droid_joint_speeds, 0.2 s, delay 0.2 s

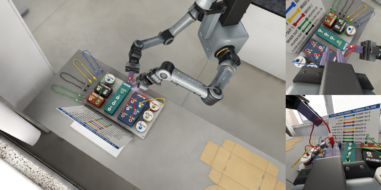R joints 45 -8 -17 66 -50 -9 20, 666 164 924, 39 92 0, 92 -39 0, 4. L joints 111 46 -91 85 -72 3 109, 659 254 1004, 53 -23 -81, -39 -92 0, 24. Torso joints 216. Base. Camera 810 874 2249, -14 -40 -91, -97 24 4

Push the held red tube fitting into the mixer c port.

[0.00, 0.00, 0.00, 0.00, 0.00, 0.00, 0.00, 1.00, 0.02, -0.14, -0.07, 0.19, 0.08, -0.09, 0.32, 0.75, -0.002, 0.000, 0.000, 0.00]
